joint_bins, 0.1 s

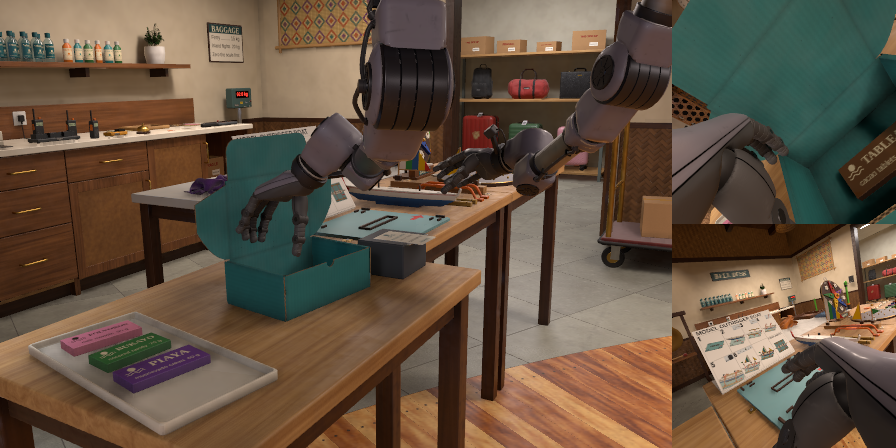R joints 15 -10 43 -77 25 112, 582 1 184, 27 77 -57, 96 -18 20, 96, tips 15 -12 123, 26 105 124, 5 106 125, -16 106 122, -40 102 103. L joints -23 4 95 -42 -52 62, 308 391 130, -5 21 -98, -74 -66 -10, 82, tips 15 2 125, 25 -95 126, 5 -95 126, -15 -95 122, -37 -91 108. Torso joints 702. Base. Camera -782 428 406, 97 -13 -22, -14 -99 -2

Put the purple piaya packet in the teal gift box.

128 128 128 128 128 128 255 128 128 128 128 128 128 128 128 128 128 128 128 128 128 128 117 137 128 126 134 141 218 128 128 128 128 128 128 128 128 128 128 128 128 128 128 128 128 128 128 128
